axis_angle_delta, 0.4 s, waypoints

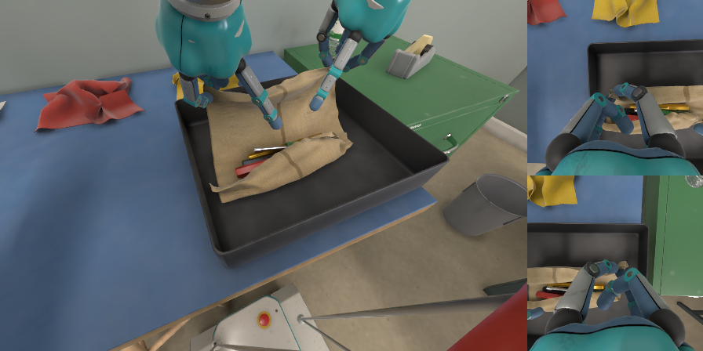R 407 -282 113, 48 -1 -88, -65 -68 -34, 0, tips 0 -3 121, -17 0 79, 0 10 124, -98 0 107. L 407 -79 111, 48 0 -88, 57 -76 31, 0, tips 0 7 122, -17 0 79, 0 -7 121, -98 0 106. Base. Head -26 52. Camera 145 -33 253, 56 -27 -78, -44 -90 0

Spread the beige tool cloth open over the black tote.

right position: -1.4 0.0 -0.3; rotation: -0.49 -0.43 0.76 13.1; thumb: 0.0 0.3 -0.2; index: 0.0 0.0 0.0; middle: 0.0 -0.6 -0.3; ring: 0.0 0.0 0.0
left position: -1.7 -0.1 -0.4; rotation: 0.46 -0.51 -0.73 11.9; gripper: 0.0; thumb: 0.0 -0.4 -0.2; index: 0.0 0.0 0.0; middle: 0.0 1.1 -0.6; ring: 0.0 0.0 0.0
base: 0.0 0.0 0.0
